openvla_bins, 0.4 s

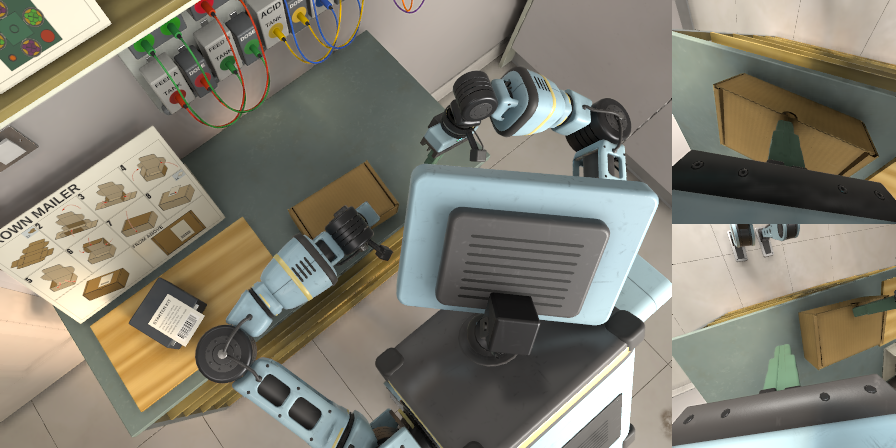R 212 -139 1101, -23 48 84, -77 43 -46, 0. L 44 -2 1132, 9 -7 99, -77 63 12, 0. Base. Camera 1165, -4 -29 -95

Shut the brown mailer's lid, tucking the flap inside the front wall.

128 128 128 128 128 128 0 121 123 108 128 130 127 35 128 128 128
